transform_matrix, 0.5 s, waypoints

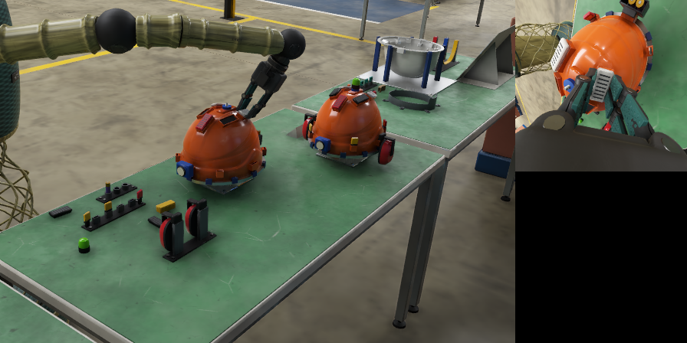R 932 -116 236, -48 0 -88, 79 -44 -43, 25. Base. Camera 949 -1878 875, 1 90 -43, 100 1 5
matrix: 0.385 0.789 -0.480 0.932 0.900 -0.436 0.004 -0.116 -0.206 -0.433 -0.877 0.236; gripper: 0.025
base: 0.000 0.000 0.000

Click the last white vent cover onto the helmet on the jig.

matrix: 0.381 0.786 -0.487 0.926 0.900 -0.435 0.001 -0.116 -0.211 -0.439 -0.873 0.225; gripper: 0.000
